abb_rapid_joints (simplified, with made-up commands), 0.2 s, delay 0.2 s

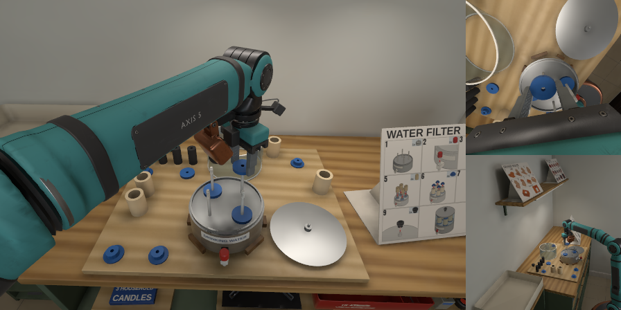R joints 46 4 87 0 89 -161, 503 -456 195, 0 0 -100, -91 -42 0, 47. Camera 65 -326 573, 77 -19 -61, -23 -97 1
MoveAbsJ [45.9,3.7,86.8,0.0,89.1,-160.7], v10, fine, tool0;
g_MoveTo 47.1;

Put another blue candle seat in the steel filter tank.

MoveAbsJ [45.8,3.6,87.7,0.0,88.4,-160.7], v20, fine, tool0;
g_MoveTo 39.3;
